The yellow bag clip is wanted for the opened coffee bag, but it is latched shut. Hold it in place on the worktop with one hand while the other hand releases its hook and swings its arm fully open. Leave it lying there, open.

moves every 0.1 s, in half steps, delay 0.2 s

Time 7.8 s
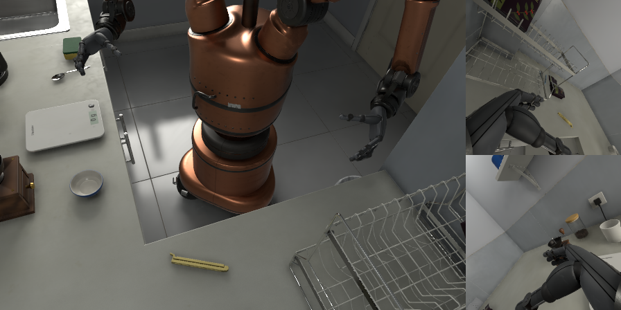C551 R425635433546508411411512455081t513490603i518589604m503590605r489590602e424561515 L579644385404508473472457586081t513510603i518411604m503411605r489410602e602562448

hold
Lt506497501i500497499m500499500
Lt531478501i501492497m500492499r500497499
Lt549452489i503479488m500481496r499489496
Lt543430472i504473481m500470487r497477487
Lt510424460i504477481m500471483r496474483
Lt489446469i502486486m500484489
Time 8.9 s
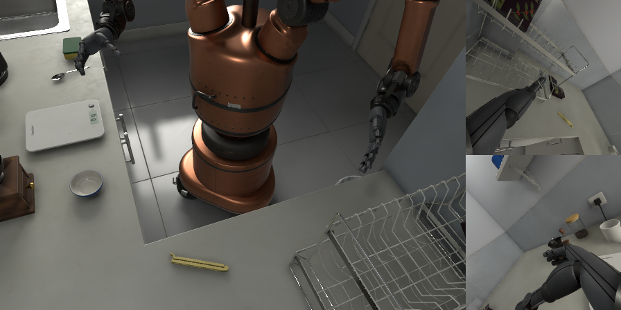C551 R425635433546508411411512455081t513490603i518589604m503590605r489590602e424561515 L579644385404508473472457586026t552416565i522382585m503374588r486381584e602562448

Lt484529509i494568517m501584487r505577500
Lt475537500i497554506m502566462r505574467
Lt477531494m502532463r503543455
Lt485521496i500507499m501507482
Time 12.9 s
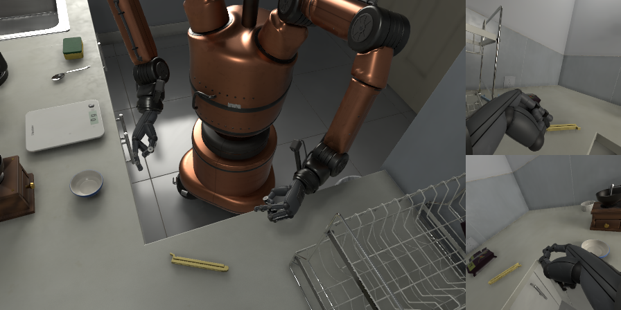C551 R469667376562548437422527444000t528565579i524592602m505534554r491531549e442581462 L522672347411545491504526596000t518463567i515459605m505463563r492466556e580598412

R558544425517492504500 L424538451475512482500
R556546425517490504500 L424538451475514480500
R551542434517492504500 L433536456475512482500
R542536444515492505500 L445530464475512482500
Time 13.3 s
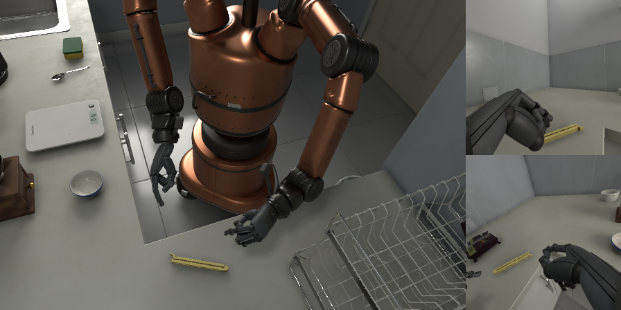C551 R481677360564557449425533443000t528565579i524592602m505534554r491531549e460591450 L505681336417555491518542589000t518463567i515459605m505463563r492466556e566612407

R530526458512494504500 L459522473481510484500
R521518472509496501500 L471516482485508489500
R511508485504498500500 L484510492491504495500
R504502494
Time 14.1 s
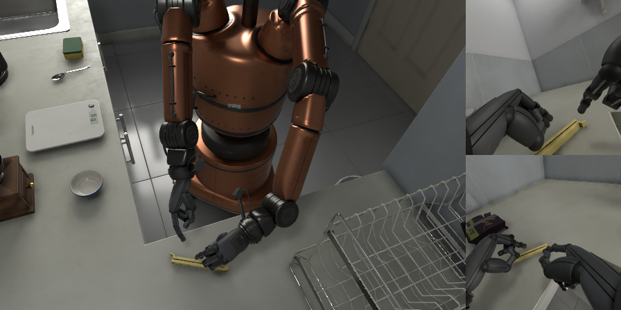C551 R491685348566564460428538442000t528565579i524592602m505534554r491531549e476602444 L493689328424564488533554577000t518463567i515459605m505463563r492466556e556625407

R495502498 L501506497
R489508489 L500516496
R486520486 L500524496
R488530487 L499526498
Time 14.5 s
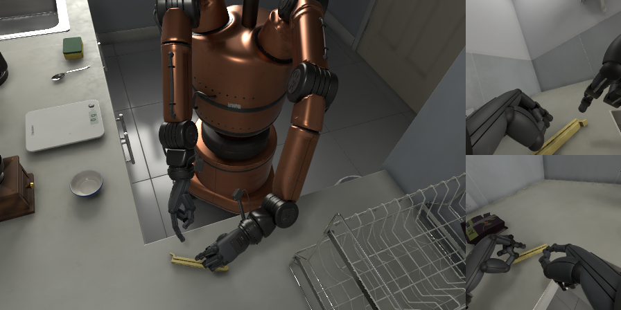C551 R490686347566564460428538442000t528565579i524592602m505534554r491531549e476604444 L493690327425565488534554577000t518463567i515459605m505463563r492466556e555628407

R493532494 L500522500
R497528499 L500516500
R499522498500500500500 L500514500
R500518500 L500514500
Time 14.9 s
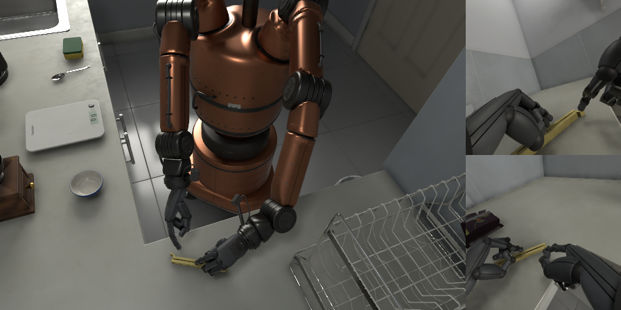C551 R488693345566564460428538442000t528565579i524592602m505534554r491531549e475611443 L493695327425565488534554577000t518463567i515459605m505463563r492466556e554634408

R500508500 L501512502
hold
R500500500 L500506500i500501500
L500506500i500502499
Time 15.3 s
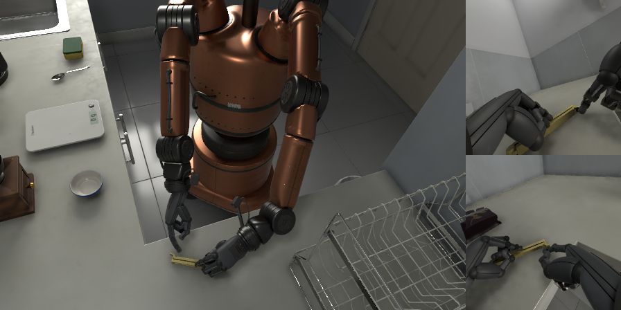C551 R488695345566564461428538442000t528565579i524592602m505534554r491531549e475614442 L493697327424564487533554577000t518463567i515458605m505463563r492466556e553636408

hold
R495500498
R489500494 L500510500
R483500490 Li499499500
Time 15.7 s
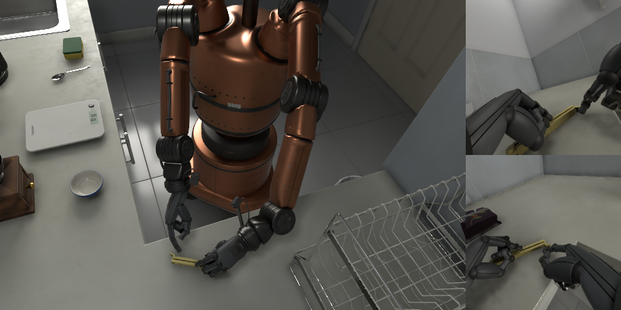C551 R488695345566564461428538442000t528565579i524592602m505534554r491531549e475614442 L493697327424564487533554577000t518463567i515459605m505463563r492466556e553637409

R483500490 L501510502
R485500491
R487500490 Li500505499
R488502492
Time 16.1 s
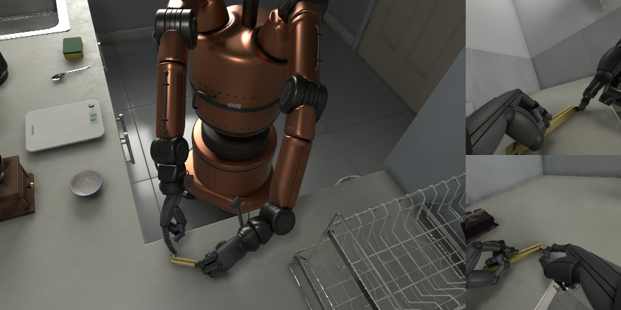C551 R485695343566564461428538442000t528565579i524590602m505534554r491531549e474617442 L493697327424564487533555577000t518463567i514456605m505463563r492466556e553637409

R491500495i500503499 Li501507498
R496498502 Li500505498
R499498507 Li501507498
R501492508i501504499
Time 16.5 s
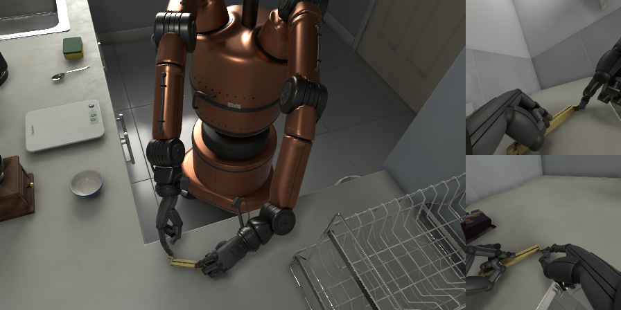C551 R483695342566564461428538442000t528565579i524591602m505534554r491531549e473618442 L493697326424564487533555577000t518463567i514457605m505463563r492466556e553637409

R506484509 Li501506498
R517480504i501500500 Li501507498
R524484497i500498500 Li501507497
R529492492 Li501508497
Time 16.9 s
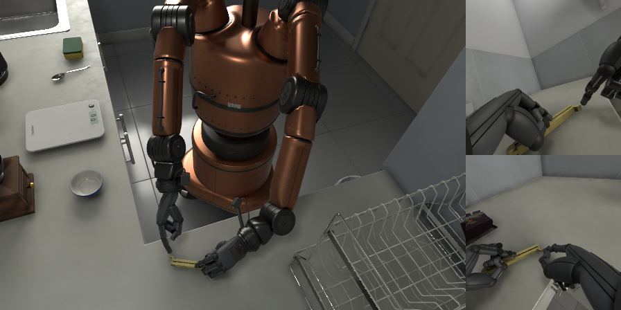C551 R484692344566564460428538442000t528565579i524594601m505534554r491531549e473613443 L493697326424564487533555577000t518463567i514458605m505463563r492466556e553637409

R530498488 Li501506498
R522500491
R511500495
Li501506498
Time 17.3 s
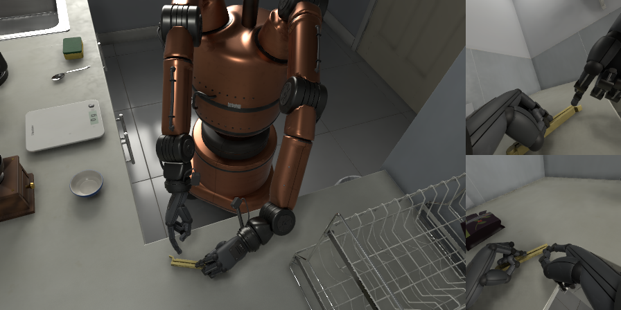C551 R490691342566564461428538442000t528565579i524592601m505534554r491531549e478614442 L493697326424564487533555577000t518463567i514459605m505463563r492466556e553637409

hold
hold
R496504502 Li501507497
R492512501
R487518501
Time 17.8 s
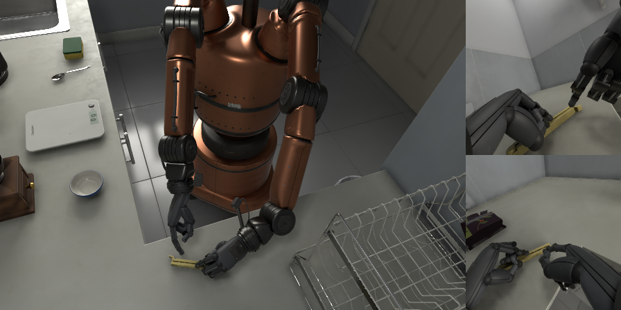C551 R490692342566564461428538442000t528565579i524592601m505534554r491531549e478615442 L493697326424564487533555577000t518463567i514459605m505463563r492466556e553637409

R487518499 Li501508497
R486512497 Li501506498
R488508496 Li501507498
R488504496 Li501508497
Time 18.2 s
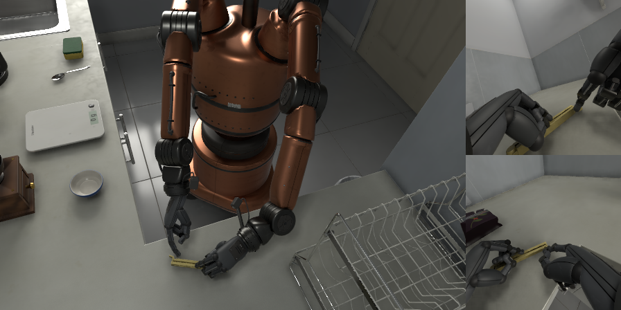C551 R487695342566564461428538442000t528565579i524592601m505534554r491531549e476618442 L493697326424564487533555577000t518463567i514459605m505463563r492466556e553637409

R486502497
R485500495i500501500
R485498495
R487498494
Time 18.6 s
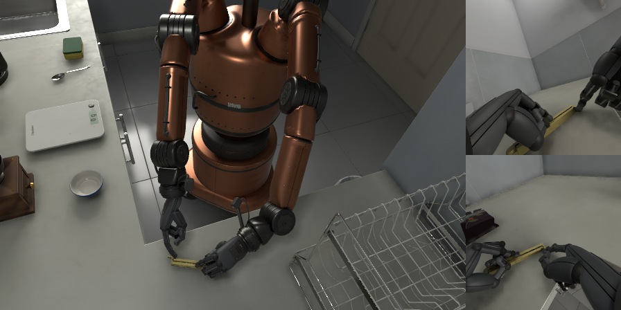C551 R485696341566564461428538442000t528565579i524589603m505534554r491531549e475620442 L493697326424564487533555577000t518463567i514460605m505463563r492466556e553637409

R488500496i500505499
R490500497
hold
R494498500i501505498
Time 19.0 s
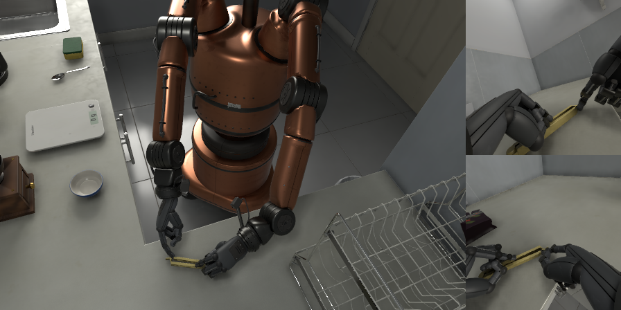C551 R483696341566564461428538442000t528565579i523588604m505534554r491531549e474621442 L493697326424564487533555577000t518463567i514460605m505463563r492466556e553637409

R495498504i501505498
R500492506
R505482507i502507497
R514478503i502507497
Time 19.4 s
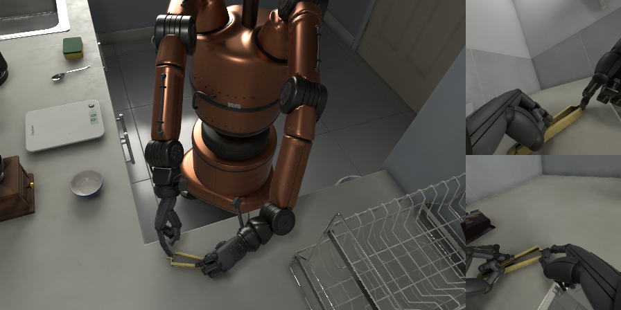C551 R483695342566564461428538442000t528565579i523590603m505534554r491531549e473619442 L493697326424564487533555577000t518463567i514460605m505463563r492466556e553637409

R524482497i503506497
R532490494i501500500
R530496490i499497501
R522502491i499496502
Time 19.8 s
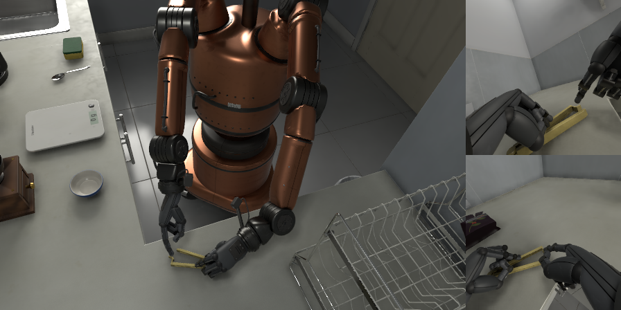C551 R488691341566564460428538442000t528565579i525596600m505534554r491531549e476615442 L493697326424564487533555577000t518463567i514460605m505463563r492466556e553637409

Li501506498
R502500499
hold
hold
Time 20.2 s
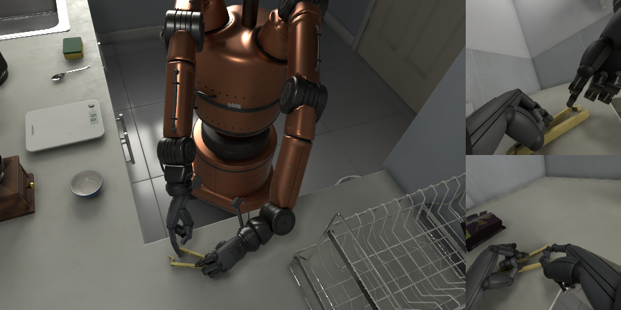C551 R490692340566564461428538442000t528565579i524593602m505534554r491531549e479617442 L493697326424564487533555577000t518463567i514460605m505463563r492466556e553637409

R502502504
R504506509
R506510510
R505514507
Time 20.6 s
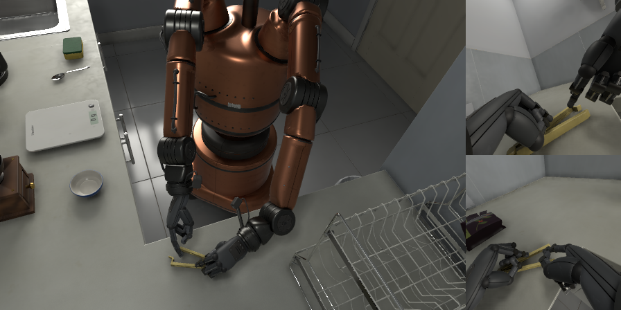C551 R490692342566564460428538442000t528565579i524592602m505534554r491531549e479616442 L493697326424564487533555577000t518463567i514460605m505463563r492466556e553637409

R501514502
R500512500
R502508504
R502504510
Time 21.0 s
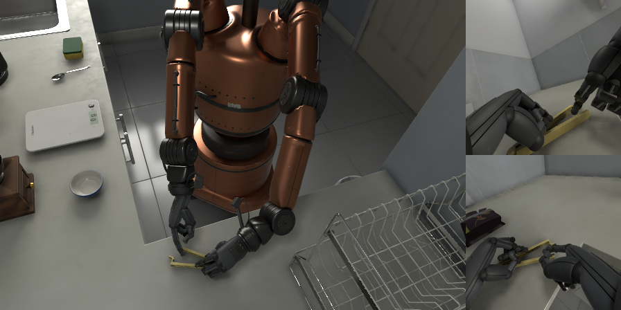C551 R491695342566564461428538442000t528565579i524592602m505534554r491531549e479617442 L493697326424564487533555577000t518463567i514460605m505463563r492466556e553637409

R505502517
R509500522
R512500523
R512498525
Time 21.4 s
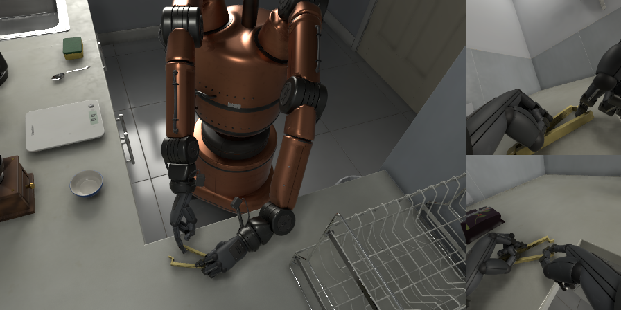C551 R492696346566564460428538442000t528565579i524592602m505534554r491531549e477613442 L493697326424564487533555577000t518463567i514460605m505463563r492466556e553637409

R514500524 Li501505498
R515500522
R513500516
R510500513 Li500504498
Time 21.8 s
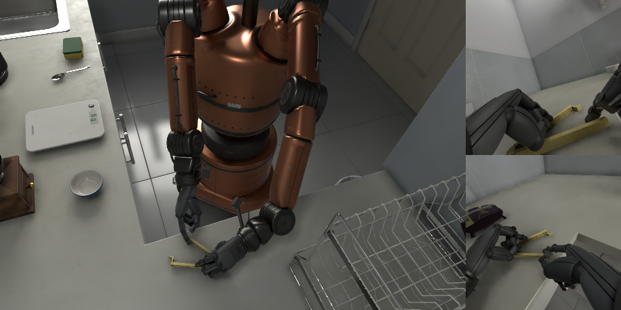C551 R495695351566564460428538442000t528565579i524592602m505534554r491531549e477607443 L493697326424564487533555577000t518463567i515460604m505463563r492466556e553637409

R506500509
hold
hold
R499498498
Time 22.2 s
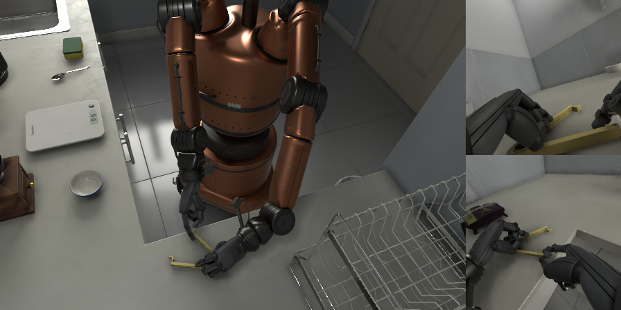C551 R496695353566564460428538442000t528565579i524592602m505534554r491531549e476606443 L493697326424564487533555577000t518463567i515460604m505463563r492466556e553637409

R499490498
R499478498 L502508504
R498462501 L502498504
R499448503 L502482504i500503499
R498436512 L503456507i500503498
